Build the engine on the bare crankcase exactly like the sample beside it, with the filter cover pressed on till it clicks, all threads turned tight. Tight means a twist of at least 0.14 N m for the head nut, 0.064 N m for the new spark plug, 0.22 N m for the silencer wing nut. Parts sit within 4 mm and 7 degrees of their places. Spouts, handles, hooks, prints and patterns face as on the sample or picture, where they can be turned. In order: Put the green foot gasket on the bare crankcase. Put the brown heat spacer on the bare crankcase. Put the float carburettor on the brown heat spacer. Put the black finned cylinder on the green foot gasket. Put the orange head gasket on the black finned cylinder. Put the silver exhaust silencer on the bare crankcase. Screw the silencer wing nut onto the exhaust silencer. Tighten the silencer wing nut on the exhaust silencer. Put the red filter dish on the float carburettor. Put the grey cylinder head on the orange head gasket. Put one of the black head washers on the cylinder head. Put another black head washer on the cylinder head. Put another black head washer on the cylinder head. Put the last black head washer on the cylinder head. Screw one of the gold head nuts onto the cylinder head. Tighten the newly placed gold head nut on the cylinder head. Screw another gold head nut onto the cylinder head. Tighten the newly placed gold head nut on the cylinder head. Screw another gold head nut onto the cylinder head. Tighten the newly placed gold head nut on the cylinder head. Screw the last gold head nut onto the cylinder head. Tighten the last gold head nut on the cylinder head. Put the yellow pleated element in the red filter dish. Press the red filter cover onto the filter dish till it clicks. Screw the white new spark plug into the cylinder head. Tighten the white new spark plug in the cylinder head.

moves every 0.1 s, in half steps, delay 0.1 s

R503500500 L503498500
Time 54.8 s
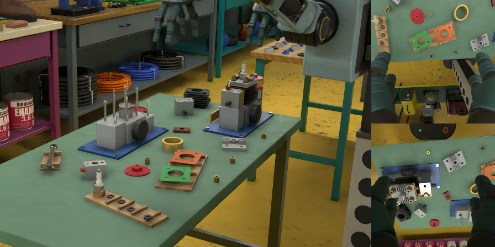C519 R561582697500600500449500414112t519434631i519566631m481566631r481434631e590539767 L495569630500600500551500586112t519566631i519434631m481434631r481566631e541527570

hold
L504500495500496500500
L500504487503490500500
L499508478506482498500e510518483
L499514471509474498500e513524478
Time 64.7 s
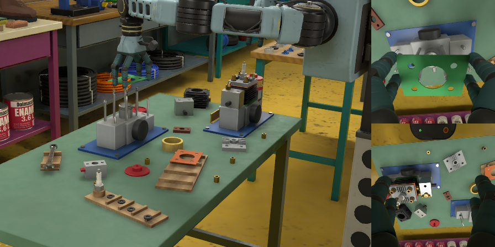C519 R561582697500600500449500414112t519434631i519566631m481566631r481434631e590539766 L462613680501600499448500415095t519555631i519444631m481444631r481555632e508555619

L500520503
L502508499501498502500
hold
L503498500501500502500
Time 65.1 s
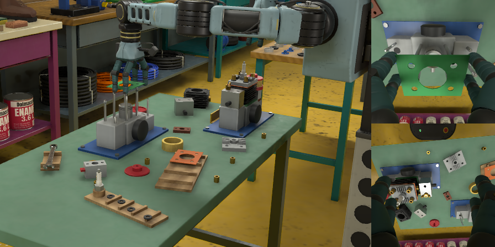C519 R561582697500600500449500414112t519434631i519566631m481566631r481434631e590539766 L461618681500600499455500411095t519555631i519444631m481444631r481555632e508557621

L503498500
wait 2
L502502499
L502508499500502500500
L502512499
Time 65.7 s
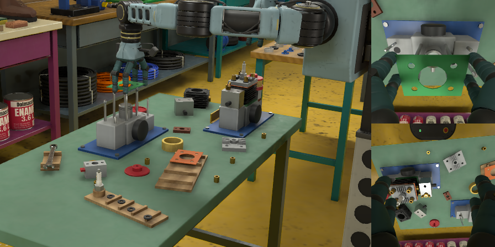C519 R561582697500600500449500414112t519434631i519566631m481566631r481434631e590539766 L461618682500600500455500411095t519555631i519444631m481444631r481555632e508557621

L502514499
L503514500
L503514500
hold
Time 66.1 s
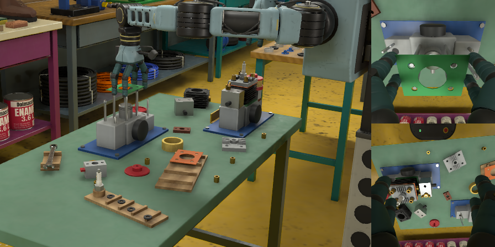C519 R561582697500600500449500414112t519434631i519566631m481566631r481434631e590539766 L460620681500600500454500411095t519555631i519444631m481444631r481555632e508558621

Lt500490502m500514502
hold
hold
L504508499
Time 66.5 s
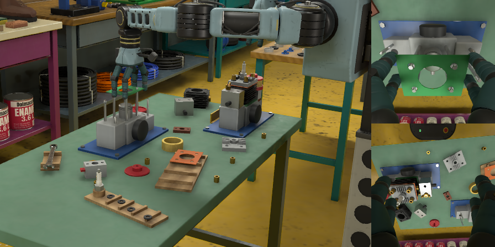C519 R561582697500600500449500414112t519434631i519566631m481566631r481434631e590539766 L460622681500600500454500411095t519555631i519444631m481444631r481555632e508558622

L503520500
L503536500
L504544502
L504550502
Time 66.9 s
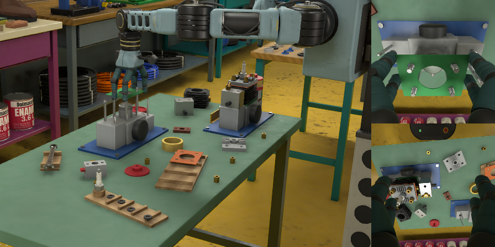C519 R561582697500600500449500414112t519434631i519566631m481566631r481434631e590539766 L460625682500600500454500411095t519555632i519443631m481444631r481555632e508560622

L504550502
L506550501
L504546502
L504536502
